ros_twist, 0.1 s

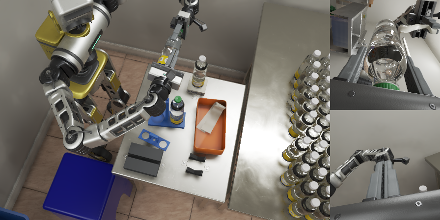R 469 -36 489, -5 100 -1, 99 5 -13, 2. L 422 81 380, 0 -100 0, 0 0 100, 57. Base. Camera 678 -643 1393, -16 40 -90, 93 37 0

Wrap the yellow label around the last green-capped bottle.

right_twist: {linear: {x: 0.018, y: 0.002, z: 0.015}, angular: {x: -0.01, y: 0.23, z: 0.00}}
right_gripper: {position: 0.000}
left_twist: {linear: {x: 0.000, y: 0.000, z: 0.000}, angular: {x: 0.00, y: 0.00, z: 0.00}}
left_gripper: {position: 0.048}
cmd_vel: {linear: {x: 0.000, y: 0.000}, angular: {z: 0.00}}
